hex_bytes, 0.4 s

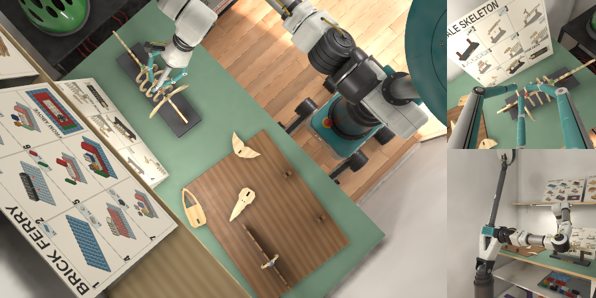R -197 1250 335, -46 84 -30, 25 44 86, 21, tips 0 -17 199, 15 9 199, -15 8 199. Base. Camera 1468, 0 99 12, 100 0 0

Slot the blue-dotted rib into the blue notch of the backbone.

3864CE7D780F7FA813E11800800800800800800800800800800800800
